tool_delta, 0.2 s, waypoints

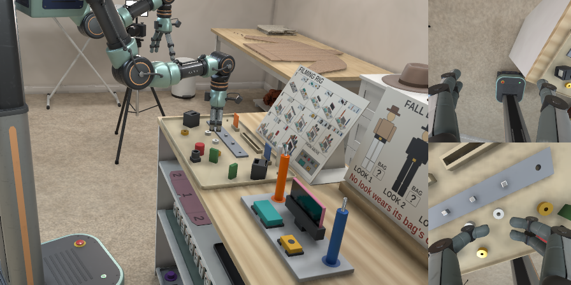R 50 584 1415, 0 100 0, -4 0 -100, 30, tips 0 -24 129, 12 23 130, -12 23 130. L -180 426 1818, 0 100 0, 60 0 -80, 126, tips 0 75 145, 12 -74 147, -12 -74 147. Base. Camera 643, 3 41 91, 100 -8 0

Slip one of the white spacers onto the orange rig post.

R484454514500500497501t500501500i500500500m500500500 L500500500 B500500500
